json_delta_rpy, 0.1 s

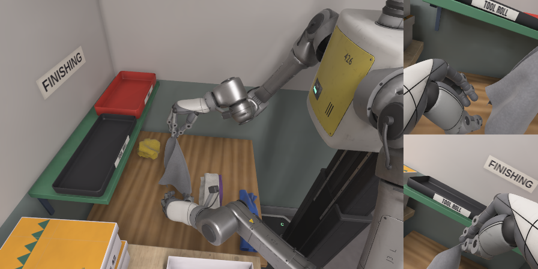R 551 0 372, 37 19 -91, 92 1 38, 0, tips 17 45 135, 26 54 136, 6 51 135, -11 51 131. L 525 123 193, 11 -78 -61, -99 -15 0, 24, tips 15 -31 134, 24 -71 135, 6 -70 135, -11 -71 131. Base. Camera 437 574 885, 3 -75 -66, -100 -8 4

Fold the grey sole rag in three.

{}
